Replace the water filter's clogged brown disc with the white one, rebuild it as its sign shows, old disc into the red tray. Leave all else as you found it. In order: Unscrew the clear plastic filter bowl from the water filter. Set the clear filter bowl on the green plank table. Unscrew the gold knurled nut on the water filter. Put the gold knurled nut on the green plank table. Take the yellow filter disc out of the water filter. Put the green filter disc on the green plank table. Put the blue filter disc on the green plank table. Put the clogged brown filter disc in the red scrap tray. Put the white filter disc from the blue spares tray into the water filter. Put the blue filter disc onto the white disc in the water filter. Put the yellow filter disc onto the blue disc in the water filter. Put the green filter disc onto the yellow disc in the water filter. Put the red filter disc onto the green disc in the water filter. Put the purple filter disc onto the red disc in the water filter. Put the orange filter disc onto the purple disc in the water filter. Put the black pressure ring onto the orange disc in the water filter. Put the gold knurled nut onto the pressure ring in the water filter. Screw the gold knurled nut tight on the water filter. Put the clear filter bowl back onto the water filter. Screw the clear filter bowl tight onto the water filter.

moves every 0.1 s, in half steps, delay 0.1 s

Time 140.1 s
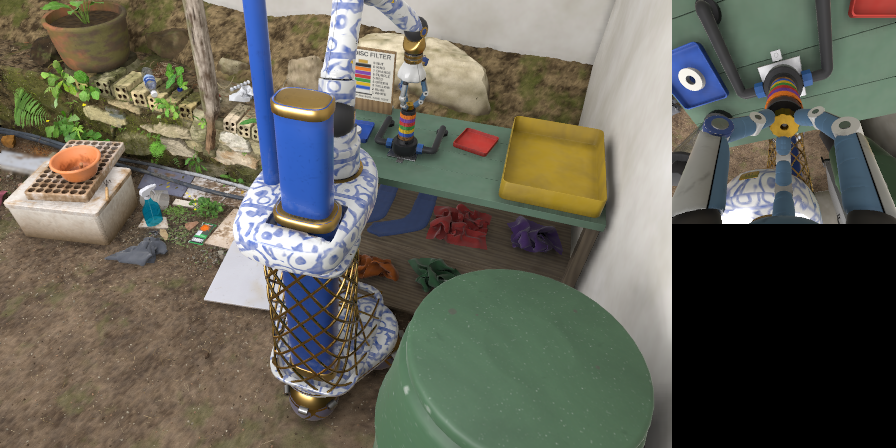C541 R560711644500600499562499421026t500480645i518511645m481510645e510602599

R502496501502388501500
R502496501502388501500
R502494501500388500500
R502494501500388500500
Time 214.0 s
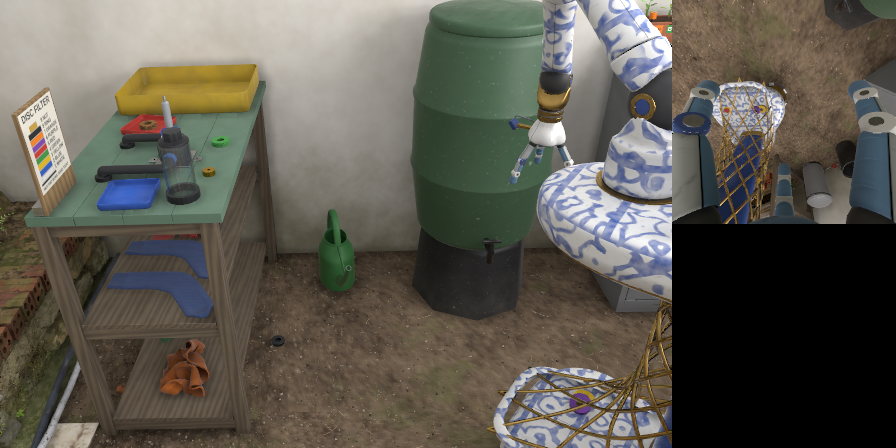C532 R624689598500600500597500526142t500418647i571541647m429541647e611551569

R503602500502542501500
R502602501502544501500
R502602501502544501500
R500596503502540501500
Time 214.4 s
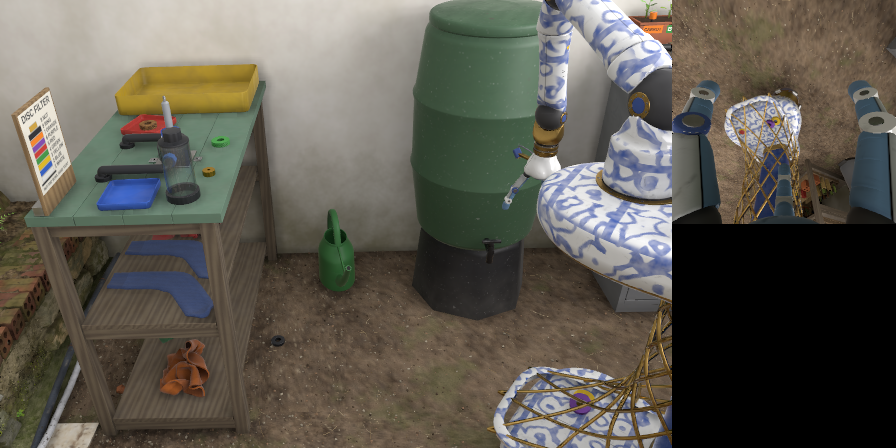C532 R625711597501600499600499493142t500418647i571541647m429541647e617569582

R500580503502534501500
R500562503502526501500
R499534502502514501500
hold
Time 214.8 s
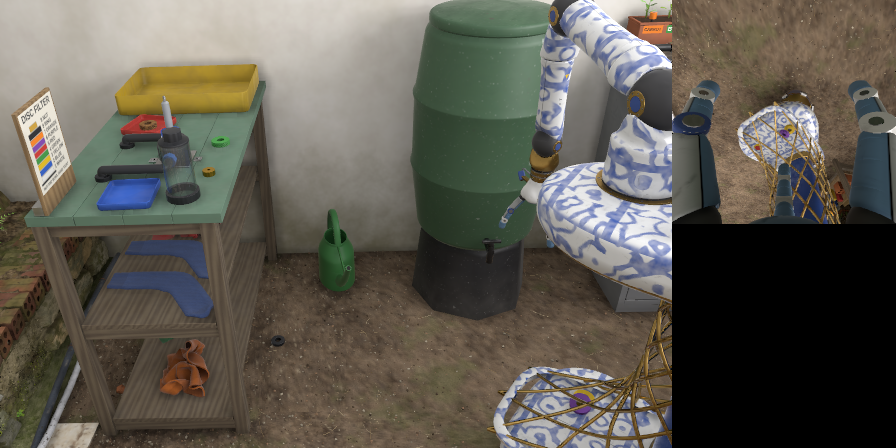C532 R625725597500600499596500473142t500418647i571541647m429541647e625581588

hold
hold
hold
hold
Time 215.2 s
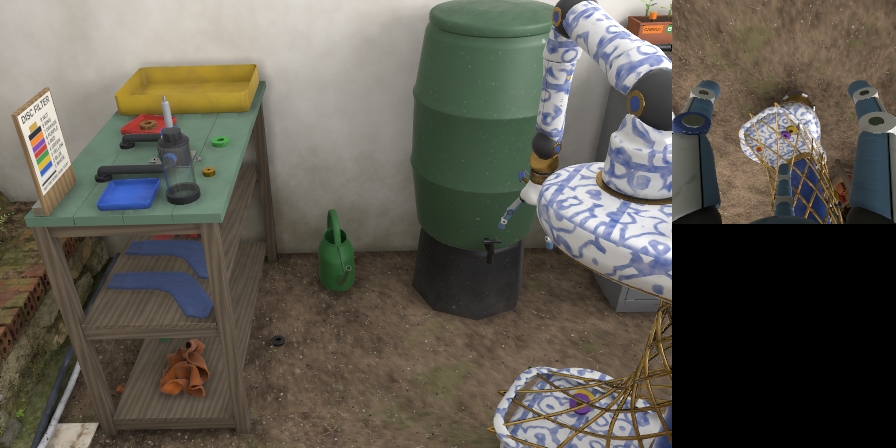C532 R625725597500600500596500473142t500418647i571541647m429541647e626581588

R502502501
R502510501e504512501
R500522500e503524500
R500534500500502500500e501534498
R500544500e502544501
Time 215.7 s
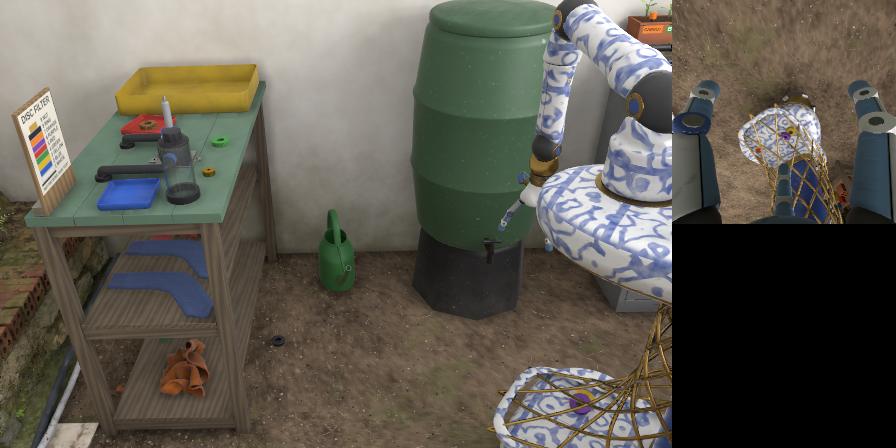C532 R625729598500600500596500473142t500418647i571541647m429541647e626586588

R500550500e508550503
R500546500e508546503
R501538498e504538501
R500536500e503536500
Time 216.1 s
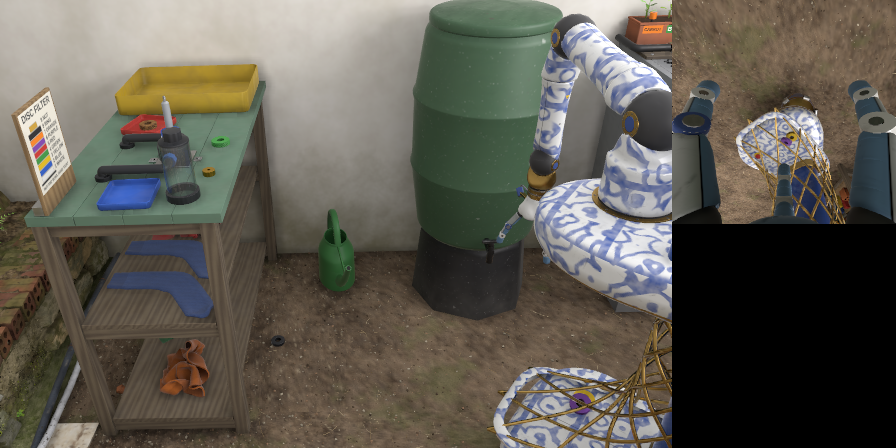C532 R625739598500600500596500473142t500418647i571541647m429541647e627596589

R500536500e501536498
R498538499e498538499
R498540499e498540499
R500540500e500540500
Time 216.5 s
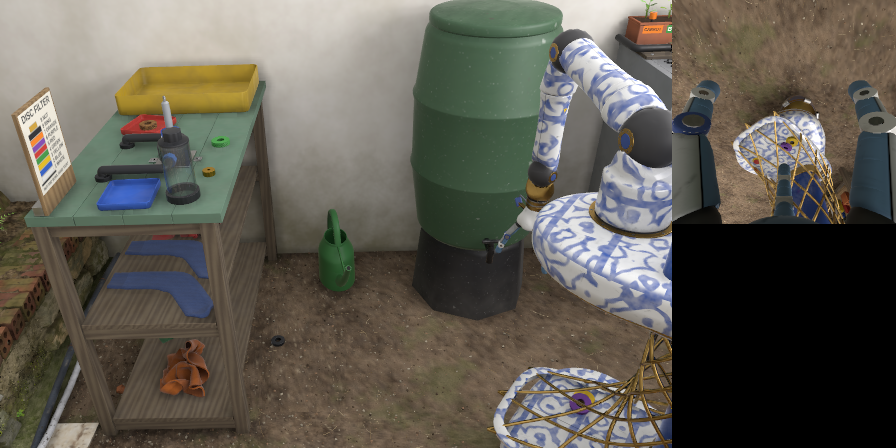C532 R625747598500600500596500473142t500418647i571541647m429541647e627605589

R500536500e500538500
R500536500e500538500
R500538500e500538500
R500540500e502540501
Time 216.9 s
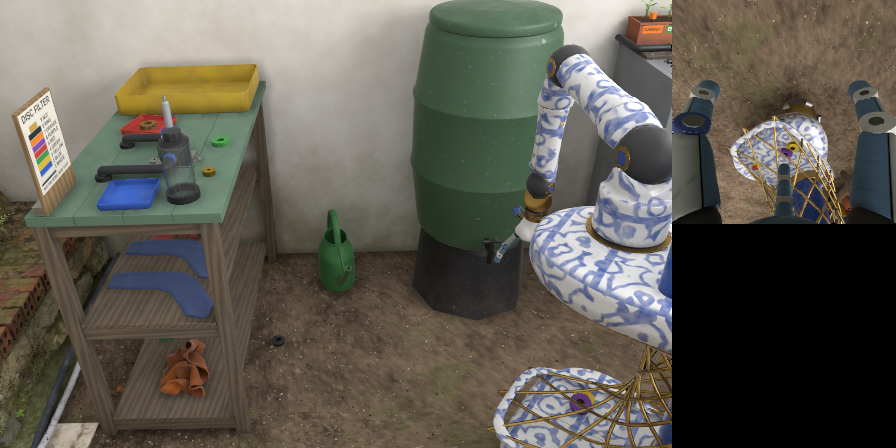C532 R625756598500600500596500473142t500418647i571541647m429541647e627613589

R500532500e500532500
R500530500e500530500
R500532500e501532498
R500530500e497532498
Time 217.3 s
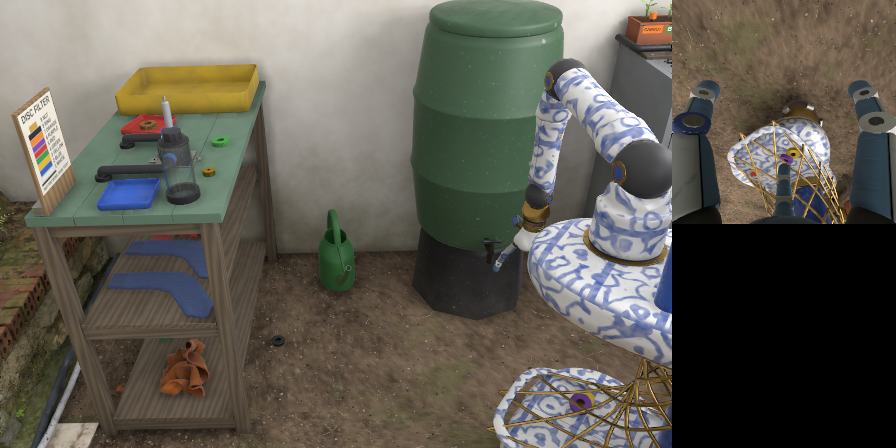C532 R625763598500600500596500473142t500418647i571541647m429541647e627620589

R500522500e492524497
R500512500e494514498
Re498506499
hold
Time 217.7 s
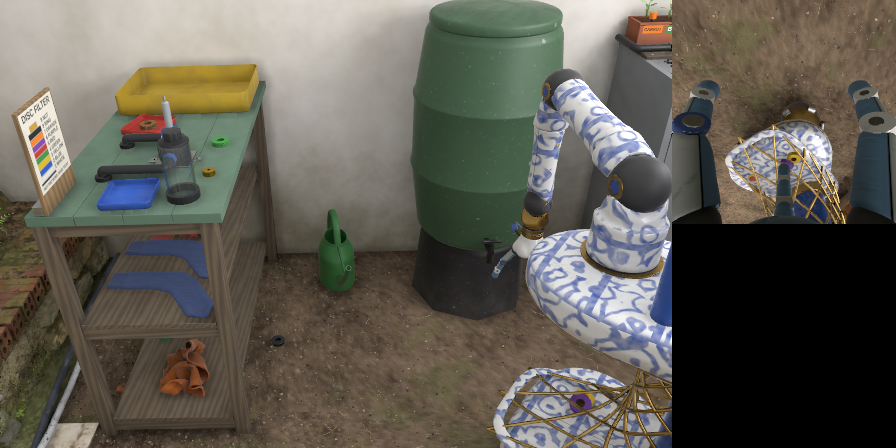C532 R625767598500600500596500473142t500418647i571541647m429541647e626623588

hold
R502504497500498500500
R507510478500488500500e561512510
R513516457500476500500e607522513
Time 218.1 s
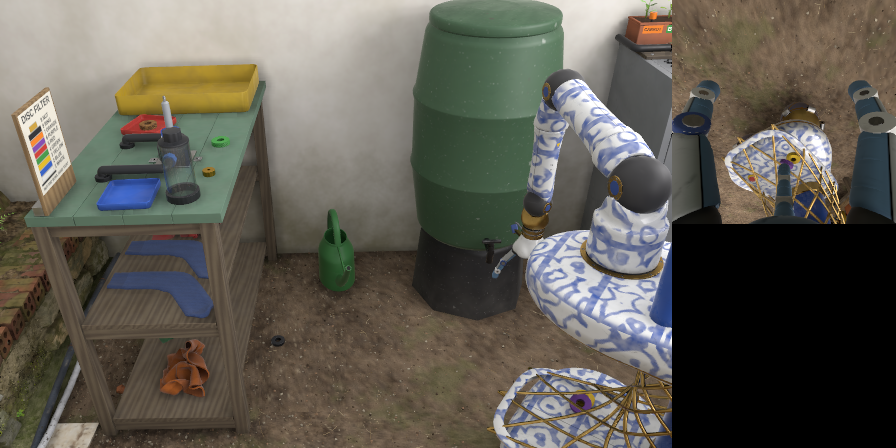C532 R625768597500600500597500475142t500418647i571541647m429541647e632624589

R517522442500468500500
R519526434500462500500
R520528426500458500500
R520528426500458500500
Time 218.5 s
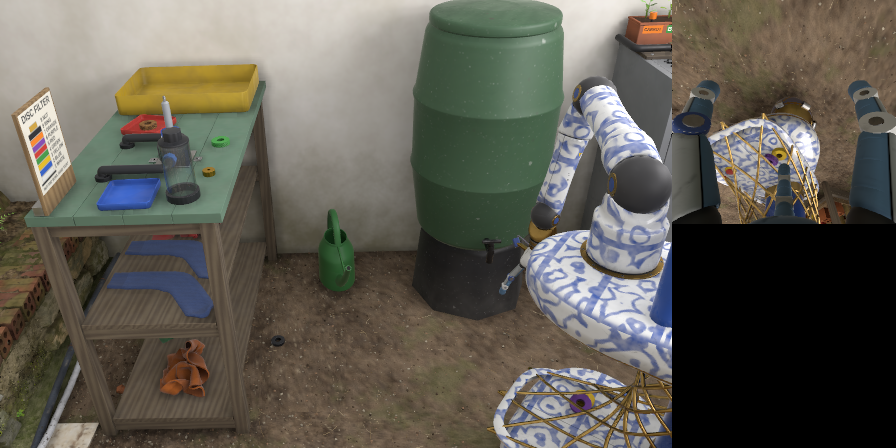C532 R629773584501600500600499500142t500418647i571541647m429541647e651632590

R521528425500458500500
R521528425500458500500
R521528425500458500500
R520526426500458500500
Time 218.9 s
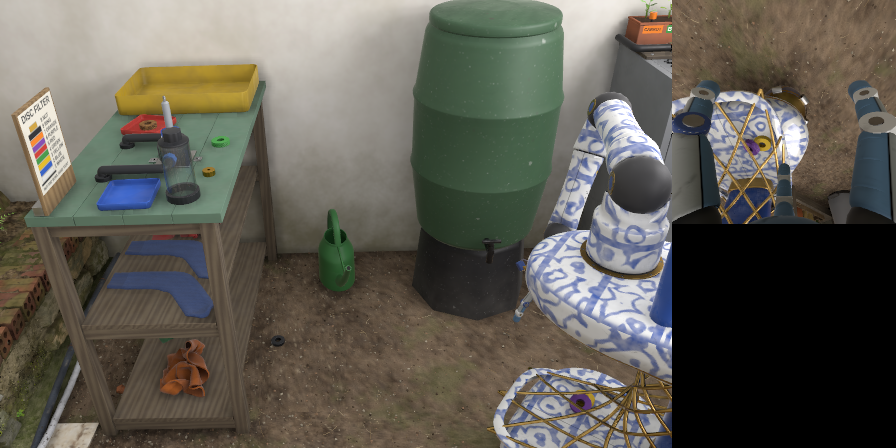C532 R634779568500600501595499532142t500418647i571541647m429541647e658643590

R522526426500458500500
R521526428499460502500
R518524438500464500500
R514518450498472499500
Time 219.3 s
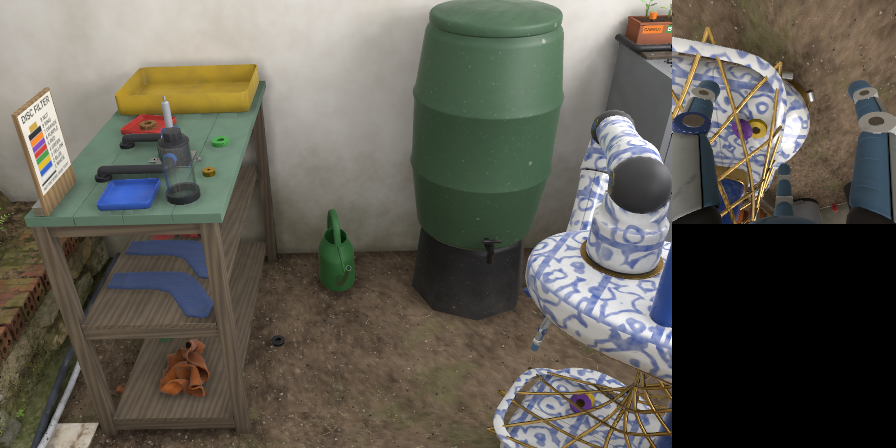C532 R638785552499600501580500560142t500418647i571541647m429541647e661654589

R508510471498484499500
hold
hold
hold
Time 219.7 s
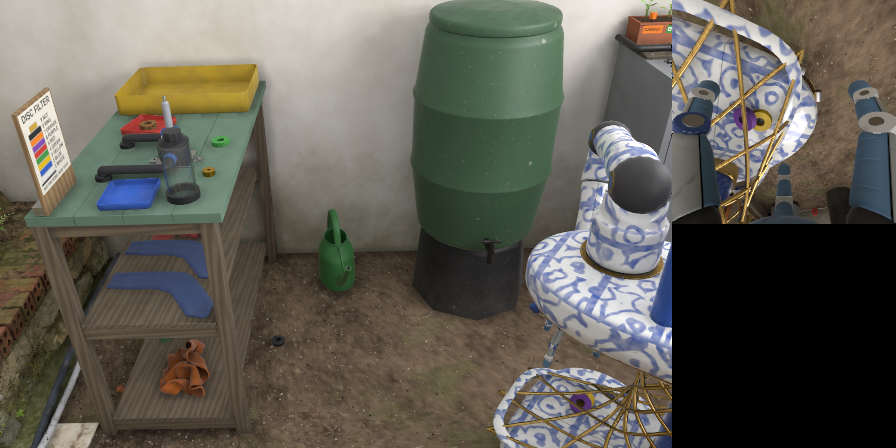C532 R640786547500600500574500568142t500418647i571541647m429541647e660656589

R522508502501498498500
R544518502502496497500
R556522503504496495500
R559522503504494495500
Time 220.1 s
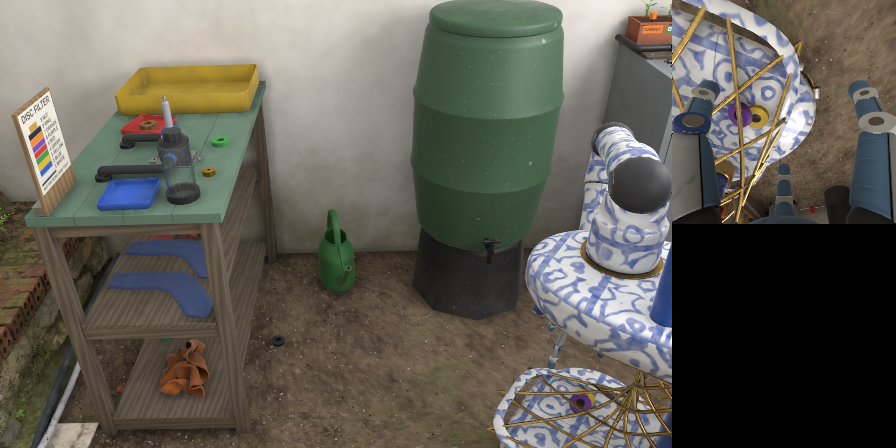C532 R647790547502600502572497569142t500418647i571541647m429541647e664658587

R560522501505494497500
R561522500505494497500
R556520500504494495500
R550518501502496497500
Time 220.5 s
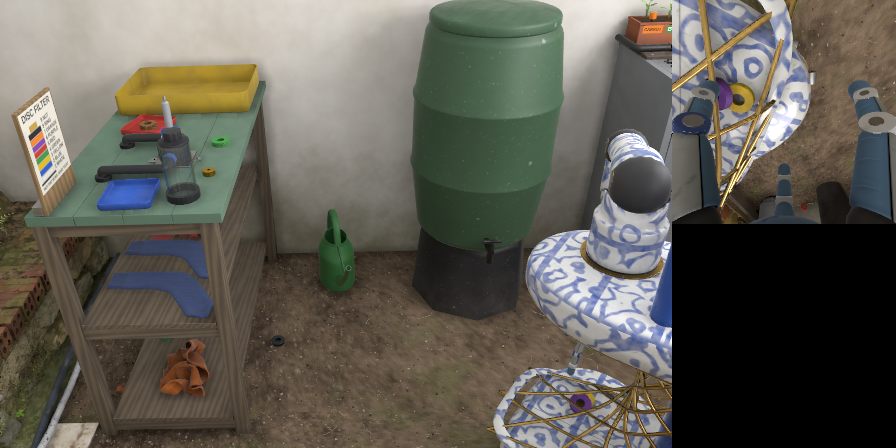C532 R659794548504600505569494572142t500418647i571541647m429541647e671662584

R528512499501498498500
R510504500
hold
hold
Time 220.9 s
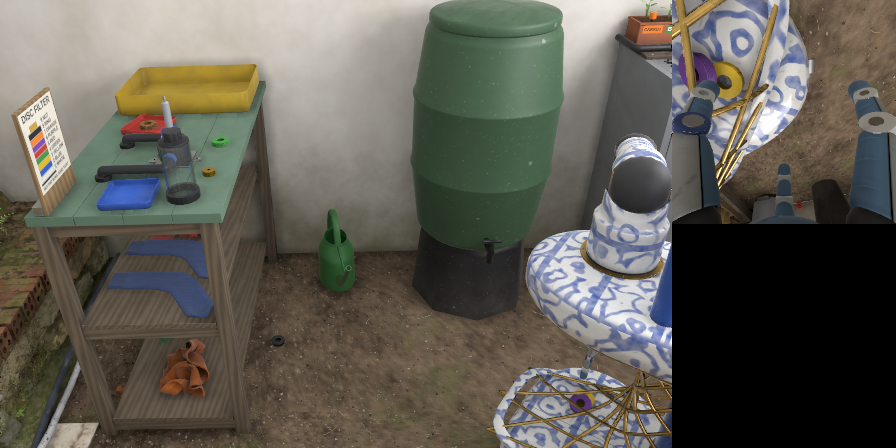C532 R664796548505600506568492573142t500418647i571541647m429541647e674663583

R501514496
R503530492
R507536491e508534486
R507536491e507536485
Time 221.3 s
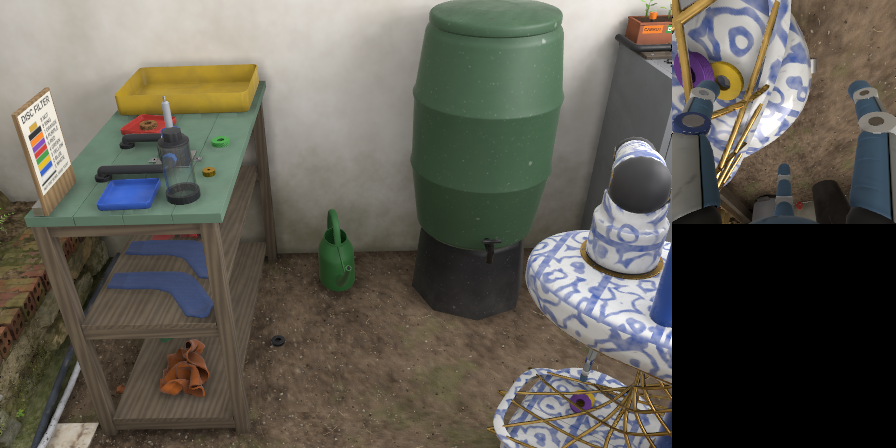C532 R664800547505600506568492573142t500418647i571541647m429541647e674668581

R505534491e503532487
R503530492e501528488
R502522494e500522490
R500516497501498498500e499516494
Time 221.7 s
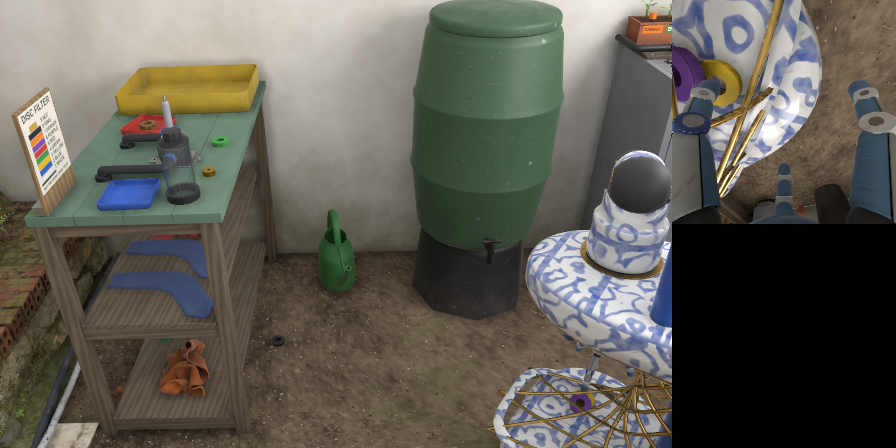C532 R665807545505600506568492573142t500418647i571541647m429541647e675674578

R498514499e497516495
R496512502500500500500
R489506507
R484502510
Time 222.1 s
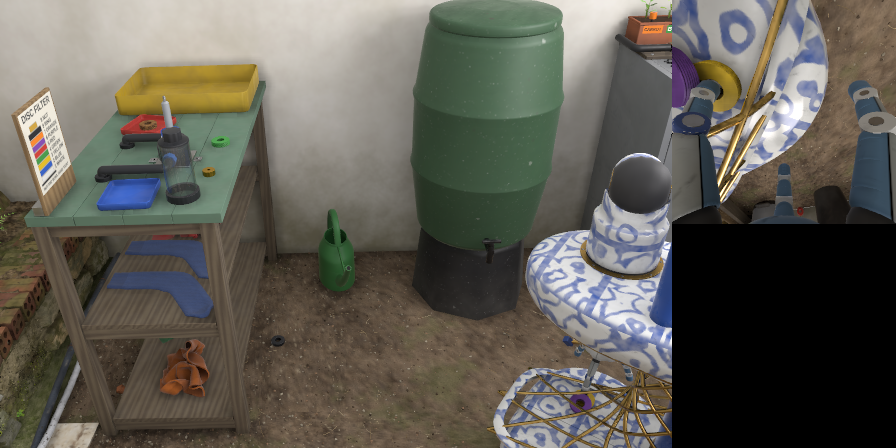C532 R665810545505600506567492573142t500418647i571541647m429541647e674676578

R482500514
R482500514
R482500514
R482500514
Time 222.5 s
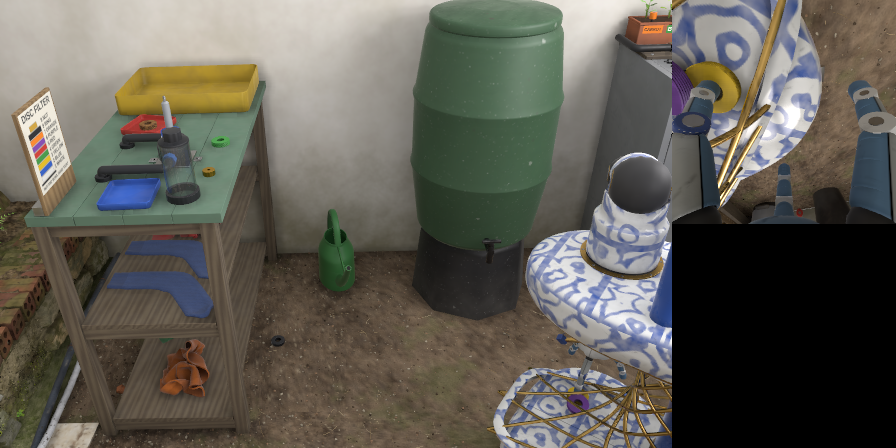C532 R660810548505600506567492573142t500418647i571541647m429541647e670675580

R482500514
R482498514
R485498513
R486496512
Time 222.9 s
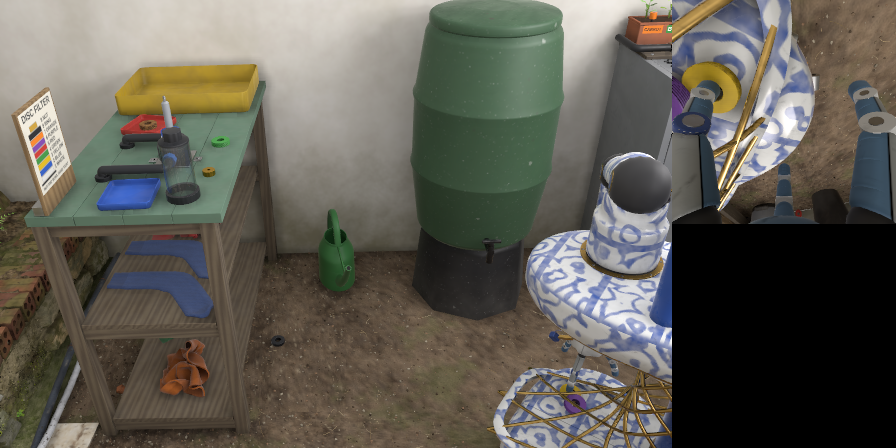C532 R657810551505600506568492573142t500418647i571541647m429541647e666675582

R491488505
R497476500
R501460498
R501446498
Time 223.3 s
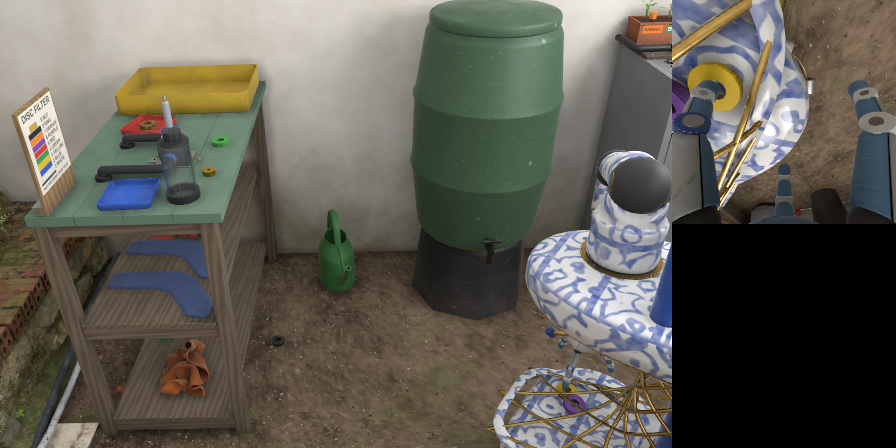C532 R656806552505600506567492573142t500418647i571541647m429541647e666670583

R493444492
R484450482499500502500
R470472467496500502500
R459492455495500503500
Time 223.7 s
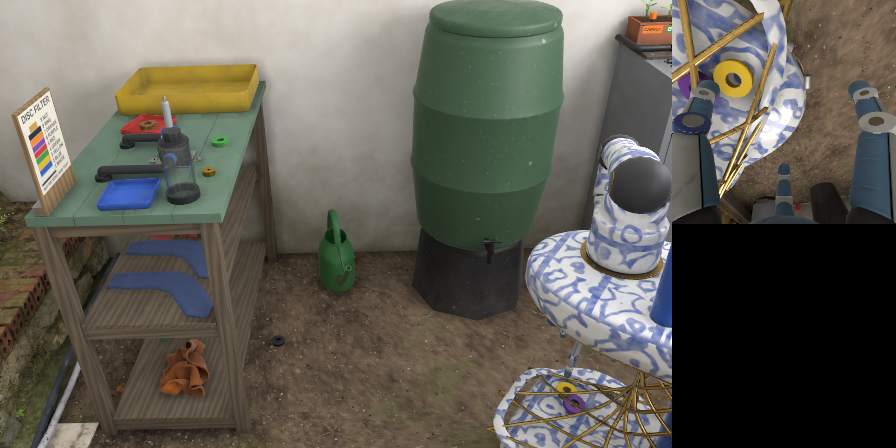C532 R653795549505600506567493573142t500418647i571541647m429541647e665664586

R454502449495500506500
R454502449495500506500
R456502453495500503500
R462502460496500502500
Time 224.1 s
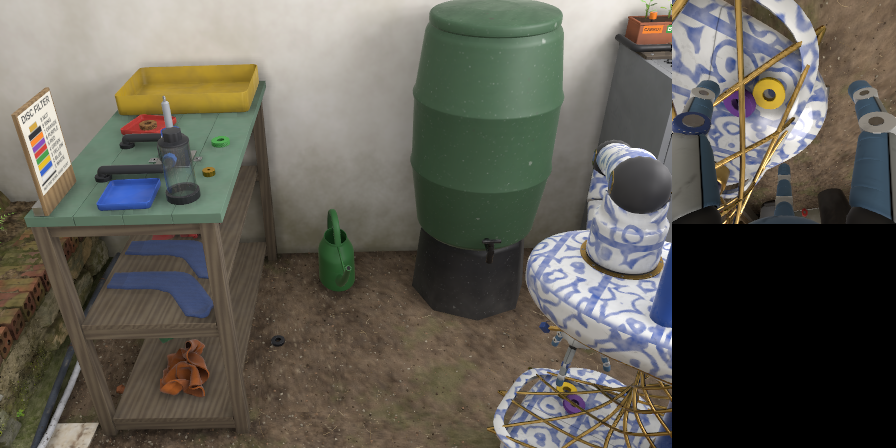C532 R643795538501600502568498574142t500418647i571541647m429541647e661670585

R479502476498500503500
R493500492
hold
R500500500
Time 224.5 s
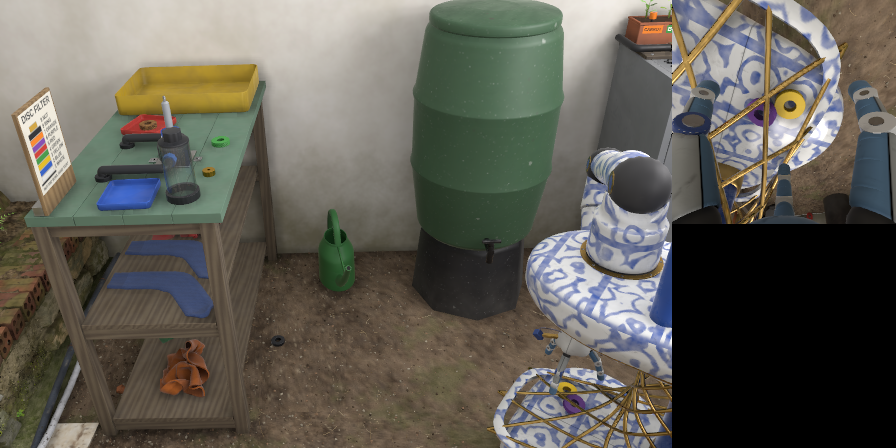C532 R639796533500600500568500574142t500418647i571541647m429541647e660672584

Ri501500499m498501498
Ri493496502m505497502
Ri489494504m510494504
Ri488493504m511493504
Ri490494503
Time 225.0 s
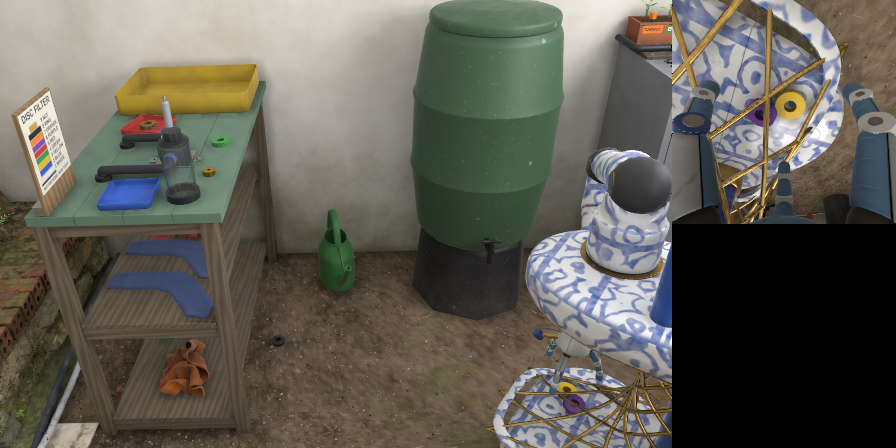C532 R639796533500600500568500574136t500418647i563536650m436537650e660672584

Rm505497501
Ri495497500m505497500
Ri496498500
Ri496498500m505497500
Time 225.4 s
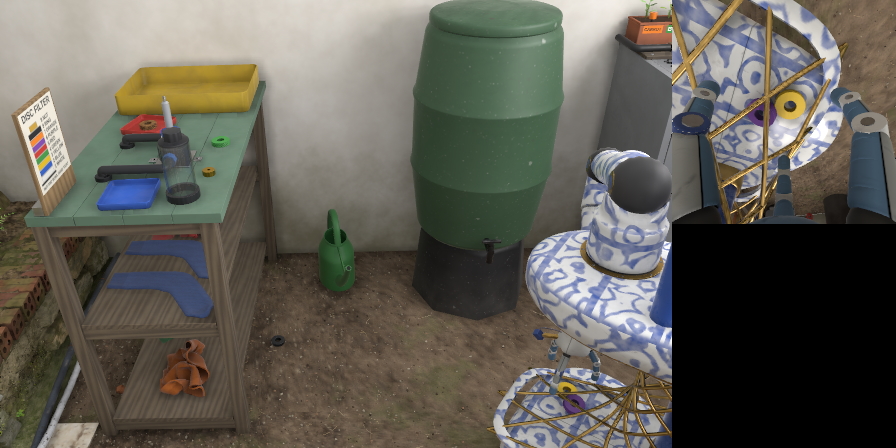C532 R639796533500600500568500574124t500418647i555531651m444532650e660672584

Ri496498500m505497500
Ri496498500m505497500
Ri496498499m505497499
Ri496498499m505497499
R500502500500502500500i497498499m504498499
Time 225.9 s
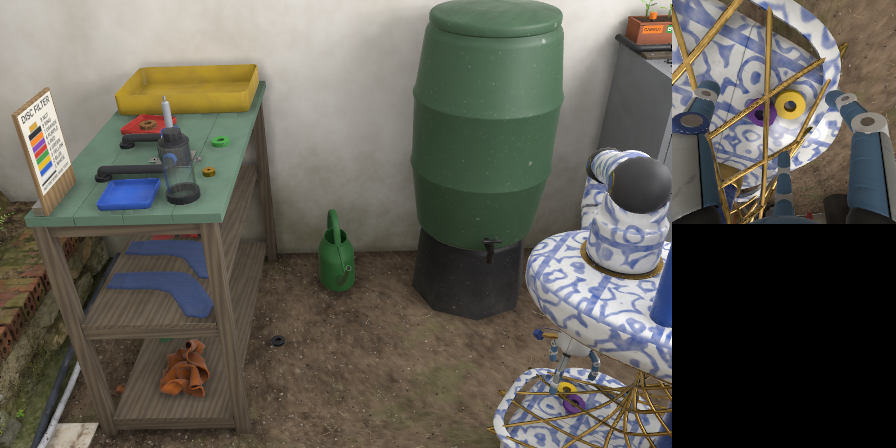C532 R639796533500600500568500574116t500418647i550529650m450529650e660672584

R498516496500506500500i496498499m505497499e513516490
R498532493500510500500i496497499m505497499
R499540494500508500500i496497499m505497499
R501540498i496497499m505497499
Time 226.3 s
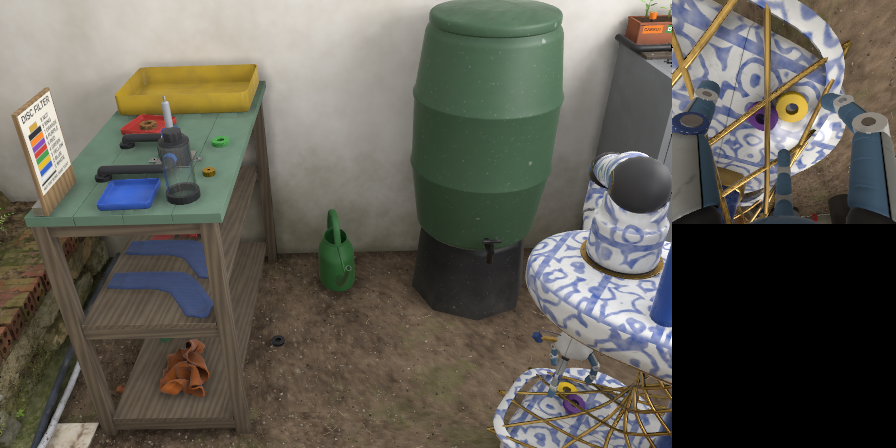C532 R639800533500600500571500570108t500418647i545526649m455526649e662678581

R501540498i496498498m504498498
R500538500i496498498m504498498
R502530501i496498499
R500522500i498499499
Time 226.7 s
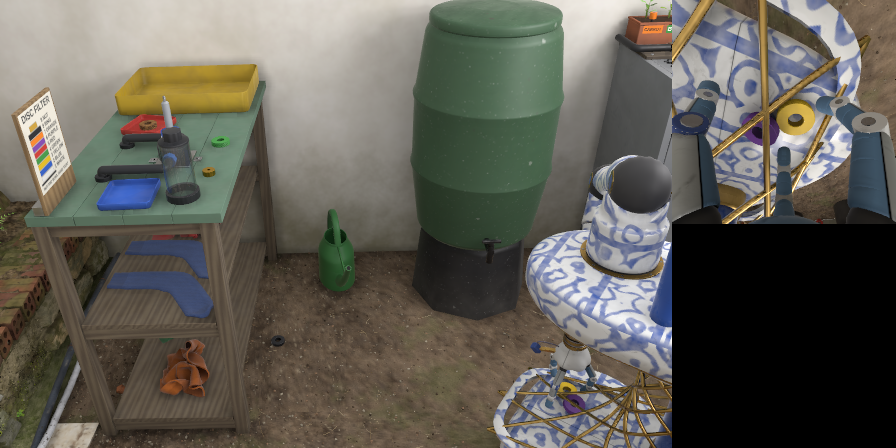C532 R639809532500600500572500570100t500418647i541523647m461523647e661683579

R500516500
R500512500
hold
hold
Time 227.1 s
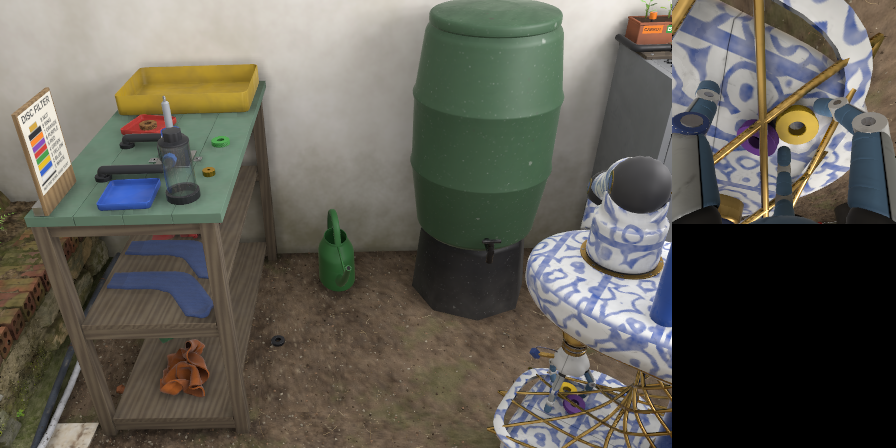C532 R639812532500600500572500570099t500418647i539522647m461522646e660685578

hold
R500502500
R502504501
R503504500
hold
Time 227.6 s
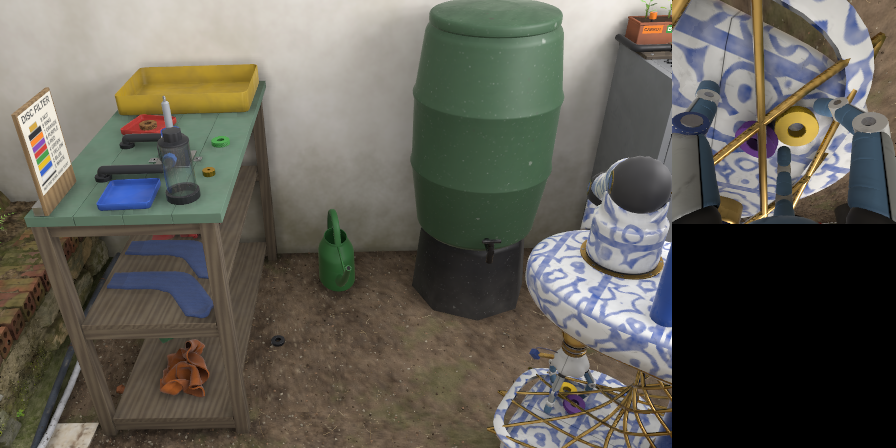C532 R640813533500600500572500570099t500418647i539522647m461522646e660686578

R500502500
hold
hold
hold
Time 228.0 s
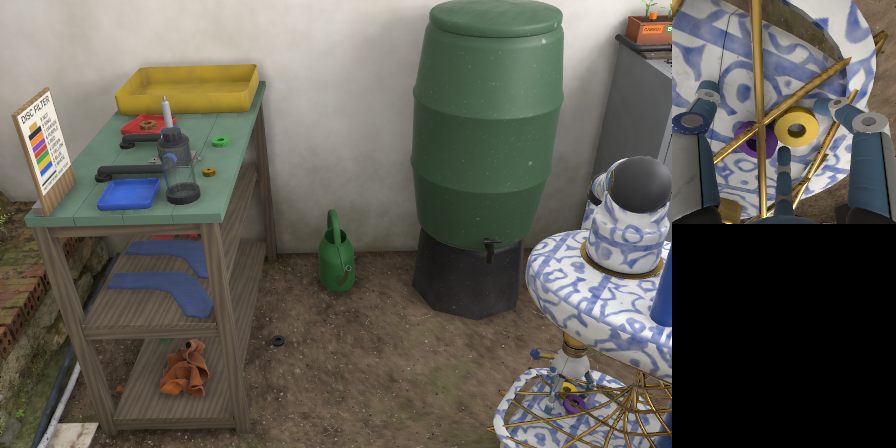C532 R640813532500600500572500570099t500418647i539522647m461522646e660686578

Ri494496500m506496500
hold
Ri494497500
hold
hold
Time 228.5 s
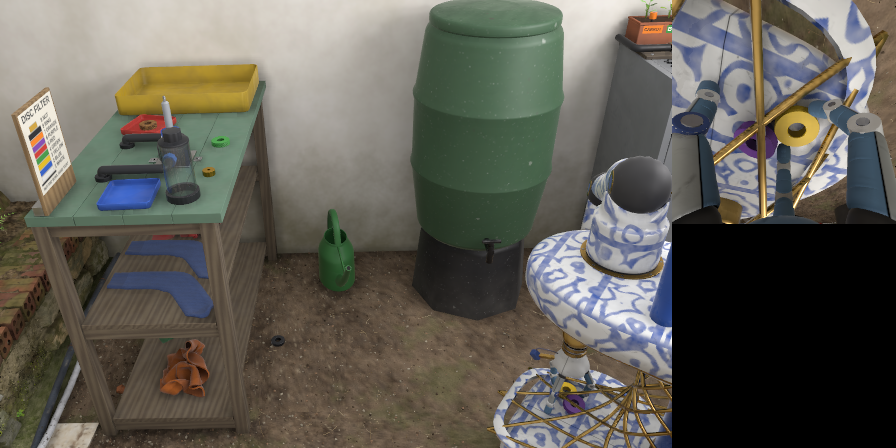C532 R640813532500600500572500570091t500418647i534519647m466519647e660686578

Ri498499500m502499500
Ri497499500m504499500
Ri496499500m505499500
Ri495499500m505499500
Rm505499500
Ri495499499m505499499
Rm506500498
hold
R499494502
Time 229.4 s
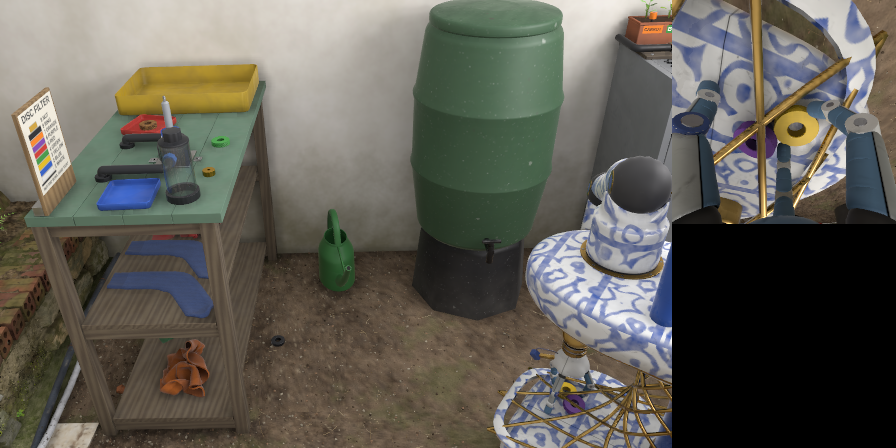C532 R640813532500600500572500570089t500418647i533519647m468519647e660686578

R496488505
R496482505
R499478502
R500474500
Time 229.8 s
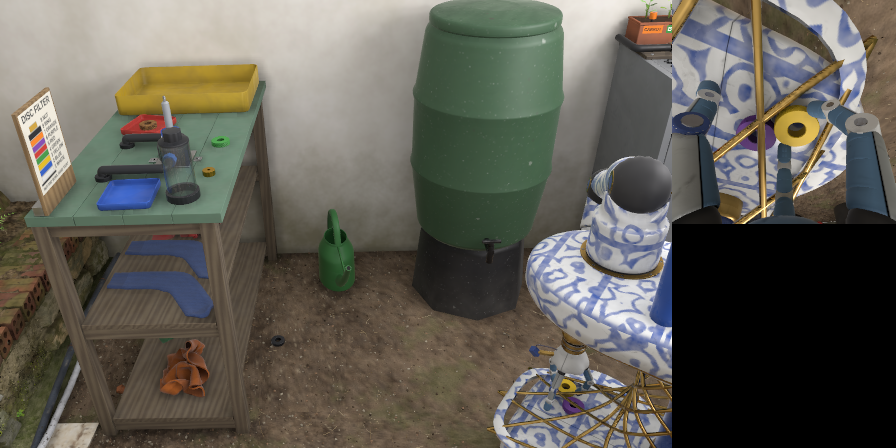C532 R639810533500600500572500570089t500418647i533518647m468519646e660683579

R500470500
R499464502
R500460500
R500460500
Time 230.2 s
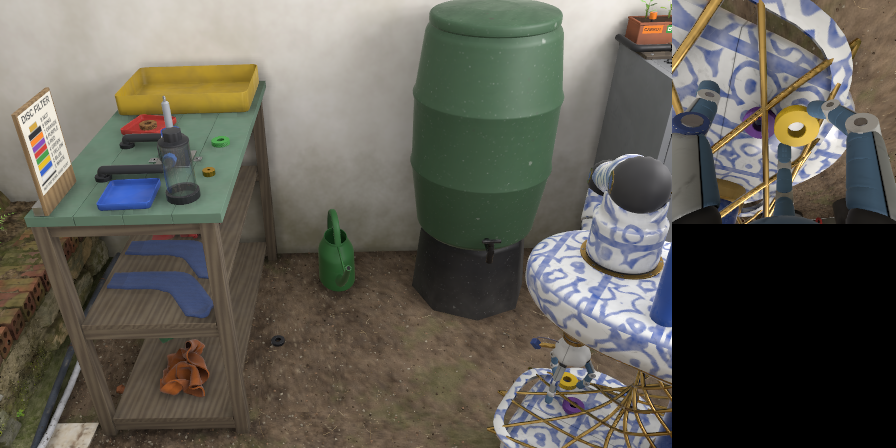C532 R639802533500600500572500570089t500418647i533518647m468519646e661677582

R500464500
R500478500
hold
R500498500
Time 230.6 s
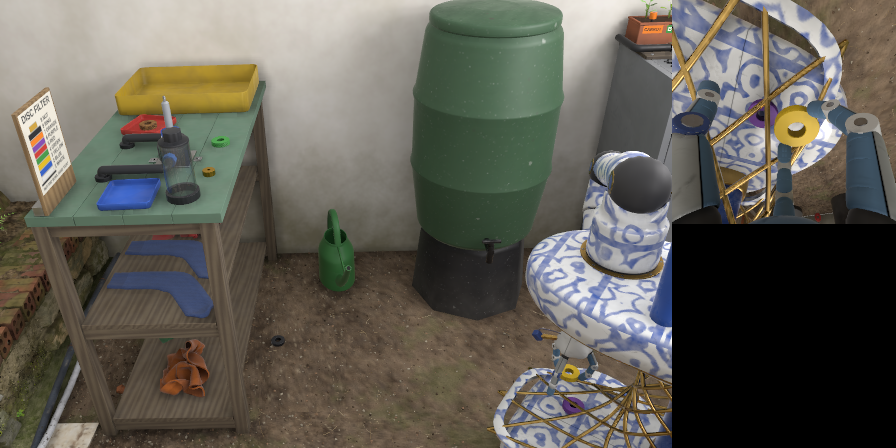C532 R639797533500600500572500570089t500418647i533518647m468519646e661674583

hold
R499498504
R500490523
R498480544
R497474562e495444519
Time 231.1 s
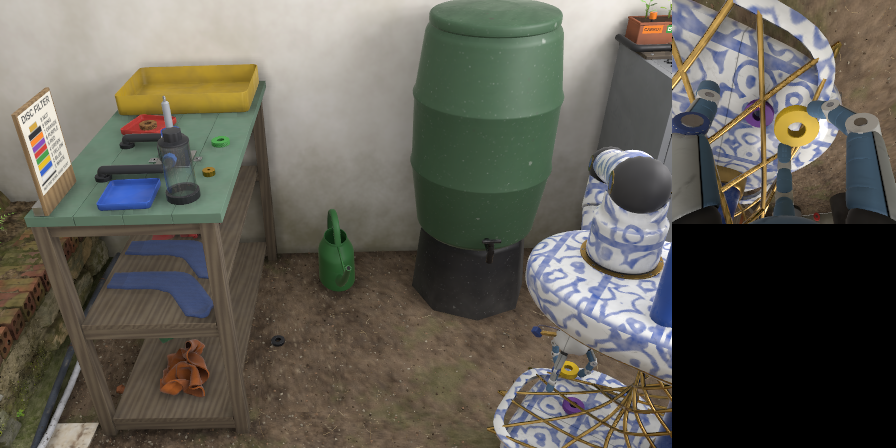C532 R639795538500600500572500570089t500418647i533518647m468519646e660669585

R498472570
R499468573
R496464573500498500500
R493458571500492500500
